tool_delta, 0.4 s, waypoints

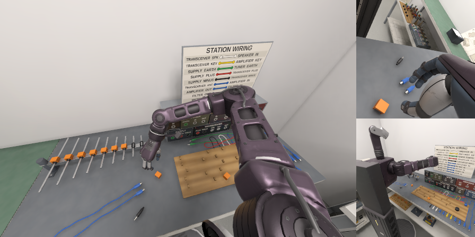R -100 471 244, 0 100 0, -53 0 -85, 31, tips 13 18 104, 20 61 105, 5 61 105, -8 34 55, -18 33 50. Base. Head -28 42. Camera 1456, 0 67 74, 100 0 0

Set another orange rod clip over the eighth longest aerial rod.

R501497607500500499501t500500500i501500500m500500500r500500499l501500499 B500500500 E501500
